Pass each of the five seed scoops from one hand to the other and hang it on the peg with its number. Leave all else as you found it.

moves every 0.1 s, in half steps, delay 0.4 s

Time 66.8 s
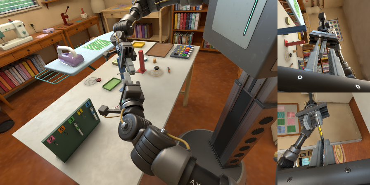C540 R483573371530523407467593513005e499537489 L477570360481486597536407494022e544578256

L498498518500500500496
L493496533498500499500
L492494542496498499500
L492494537496498499500
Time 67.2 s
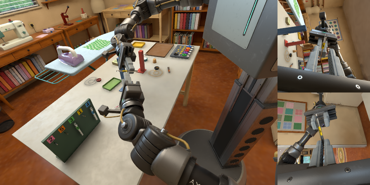C540 R483572371529518406464593506005e499538489 L477570360481486597536407494022e544578256

L495496528
L497498516498500499500
hold
L499498502
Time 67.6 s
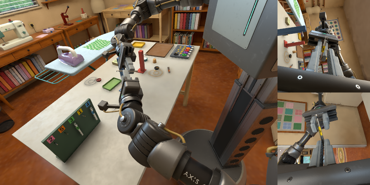C540 R483572371529518406464593507005e499538489 L476570366481488597536407495018e541579259

hold
L500498500500500500482
hold
L500500500
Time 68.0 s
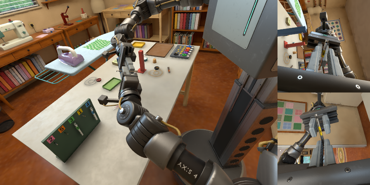C540 R483572371529518406464593507005e499538489 L475569370481489597535407496018e539579262

hold
hold
hold
hold
hold
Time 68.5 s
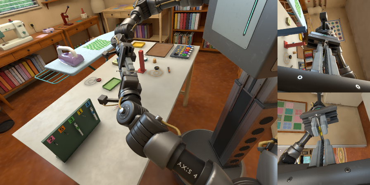C540 R483572371529518406464593507005e499538489 L475569370481489597535407496005e539579262

R502500501500500500517
hold
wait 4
R499498508 L502502494
R500498525 L501506485
